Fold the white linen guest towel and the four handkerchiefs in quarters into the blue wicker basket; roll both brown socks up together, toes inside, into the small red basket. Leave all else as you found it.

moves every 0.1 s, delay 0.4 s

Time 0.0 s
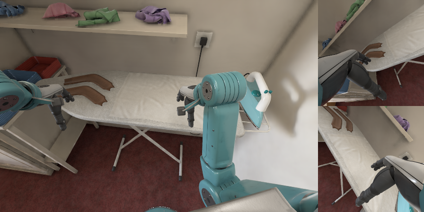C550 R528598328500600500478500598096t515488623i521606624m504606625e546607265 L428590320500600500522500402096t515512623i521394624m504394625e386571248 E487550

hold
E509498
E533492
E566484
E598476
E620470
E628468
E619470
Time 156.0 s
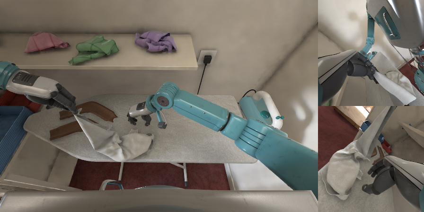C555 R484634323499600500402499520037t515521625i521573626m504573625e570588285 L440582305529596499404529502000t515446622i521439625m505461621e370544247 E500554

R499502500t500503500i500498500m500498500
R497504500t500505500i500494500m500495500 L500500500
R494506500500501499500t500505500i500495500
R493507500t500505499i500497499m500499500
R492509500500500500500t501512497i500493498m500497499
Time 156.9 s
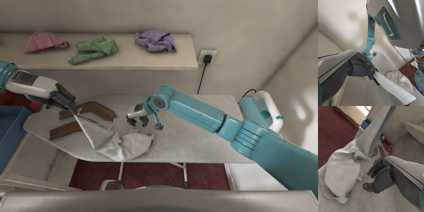C555 R482637323500600500402500521027t515526625i521568625m504569625e568589285 L440582305529596499404529503000t515446622i521439625m505461621e370544247 E500554

R490511500
R491510500
R493508500
R494506500
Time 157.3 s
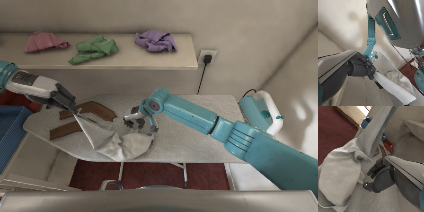C555 R477642323500600500402500520025t515527625i521567626m504568625e563589284 L440582305529596499404529503000t515446622i521439625m505461621e370544247 E500554

R496505501
hold
hold
hold
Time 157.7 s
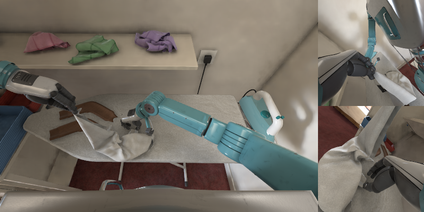C555 R474646323500600500402500520026t515527625i521567626m504568625e558590284 L440582305529596499404529503000t515446622i521439625m505461621e370544247 E500554

R500504500
R500508499
R500510499
R500509500
R500505500
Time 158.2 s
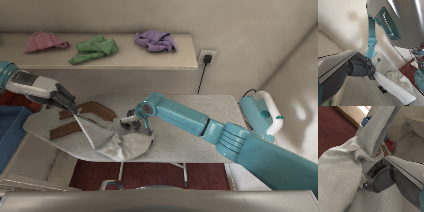C555 R473647324500600500402500520026t515527625i521567626m504568625e557590283 L440582305529596499404529503000t515446622i521439625m505461621e370544247 E500554

R500502500
hold
hold
hold
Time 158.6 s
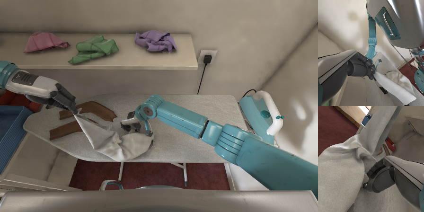C555 R473650323500600500402500520026t515527625i521567626m504568625e556591282 L440582305529596499404529503000t515446622i521439625m505461621e370544247 E500554

R500501500
R500503500
R500504500
R500504500
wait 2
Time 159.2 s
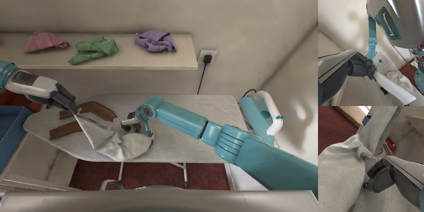C555 R473651323500600500402500520026t515527625i521567626m504568625e556591282 L440582305529596499404529503000t515446622i521439625m505461621e370544247 E500554

Rt500500499
hold
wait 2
Rt500502500i500497500m500497500
Rt500504500i500495500m500495500
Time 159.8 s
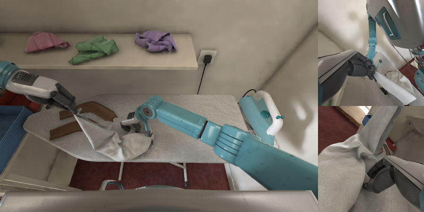C555 R473651323500600500402500520027t515526624i521567626m504568625e555591282 L440582305529596499404529503000t515446622i521439625m505461621e370544247 E500554

Ri500494500m500495500
Rt500504500i500494499m500495500
Rt500504500i500493499m500495500
Rt500504500i500494500m500495500
Rt500504500m500495500
Rt500504500i500495500m500495500
